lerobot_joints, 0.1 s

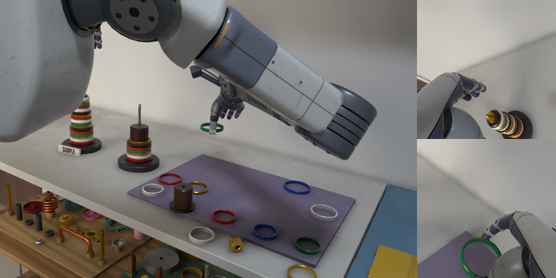R joints 30 55 -41 105 39 -46 51, 596 -264 155, 18 28 -94, 98 -5 18, 80, tips 15 13 109, 22 84 127, 4 131 118, -15 128 112, -33 115 94. L joints 83 31 -72 94 53 -86 58, 640 109 338, 0 0 -100, -100 0 0, 96, tips 15 12 123, 21 -106 124, 4 -106 125, -13 -107 122, -28 -104 102. Torso joints 802. Base. Camera -427 -375 468, 94 11 -32, 14 -99 7
{"right_j1.pos": 30.0, "right_j2.pos": 55.3, "right_j3.pos": -41.0, "right_j4.pos": 105.0, "right_j5.pos": 38.5, "right_j6.pos": -46.4, "right_j7.pos": 50.6, "right_grip.pos": 83, "right_thumb_x.pos": 15.0, "right_thumb_y.pos": 12.9, "right_thumb_z.pos": 108.6, "right_index_x.pos": 22.1, "right_index_y.pos": 84.0, "right_index_z.pos": 126.5, "right_middle_x.pos": 4.2, "right_middle_y.pos": 131.2, "right_middle_z.pos": 118.5, "right_ring_x.pos": -15.0, "right_ring_y.pos": 127.8, "right_ring_z.pos": 112.3, "right_little_x.pos": -33.2, "right_little_y.pos": 115.1, "right_little_z.pos": 94.4, "left_j1.pos": 83.3, "left_j2.pos": 31.4, "left_j3.pos": -72.1, "left_j4.pos": 94.0, "left_j5.pos": 53.2, "left_j6.pos": -85.6, "left_j7.pos": 58.2, "left_grip.pos": 100, "left_thumb_x.pos": 15.0, "left_thumb_y.pos": 12.0, "left_thumb_z.pos": 123.1, "left_index_x.pos": 21.1, "left_index_y.pos": -105.6, "left_index_z.pos": 124.2, "left_middle_x.pos": 4.0, "left_middle_y.pos": -106.2, "left_middle_z.pos": 125.3, "left_ring_x.pos": -12.6, "left_ring_y.pos": -106.9, "left_ring_z.pos": 121.5, "left_little_x.pos": -28.2, "left_little_y.pos": -104.4, "left_little_z.pos": 102.2, "t1.pos": 802.0, "forward.pos": 0.0, "left.pos": 0.0, "turn_left.pos": 0.0}

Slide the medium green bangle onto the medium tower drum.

{"right_j1.pos": 34.3, "right_j2.pos": 47.9, "right_j3.pos": -42.5, "right_j4.pos": 106.7, "right_j5.pos": 33.5, "right_j6.pos": -54.9, "right_j7.pos": 53.6, "right_grip.pos": 68, "right_thumb_x.pos": 15.5, "right_thumb_y.pos": 14.8, "right_thumb_z.pos": 107.9, "right_index_x.pos": 21.8, "right_index_y.pos": 76.0, "right_index_z.pos": 126.3, "right_middle_x.pos": 4.2, "right_middle_y.pos": 130.9, "right_middle_z.pos": 118.6, "right_ring_x.pos": -15.3, "right_ring_y.pos": 127.6, "right_ring_z.pos": 113.0, "right_little_x.pos": -33.6, "right_little_y.pos": 116.1, "right_little_z.pos": 93.2, "left_j1.pos": 83.3, "left_j2.pos": 31.4, "left_j3.pos": -72.1, "left_j4.pos": 94.0, "left_j5.pos": 53.2, "left_j6.pos": -85.5, "left_j7.pos": 58.2, "left_grip.pos": 100, "left_thumb_x.pos": 15.0, "left_thumb_y.pos": 12.0, "left_thumb_z.pos": 123.1, "left_index_x.pos": 21.1, "left_index_y.pos": -105.6, "left_index_z.pos": 124.2, "left_middle_x.pos": 4.0, "left_middle_y.pos": -106.2, "left_middle_z.pos": 125.3, "left_ring_x.pos": -12.6, "left_ring_y.pos": -106.9, "left_ring_z.pos": 121.5, "left_little_x.pos": -28.2, "left_little_y.pos": -104.4, "left_little_z.pos": 102.2, "t1.pos": 802.2, "forward.pos": 0.0, "left.pos": 0.1, "turn_left.pos": 0.0}
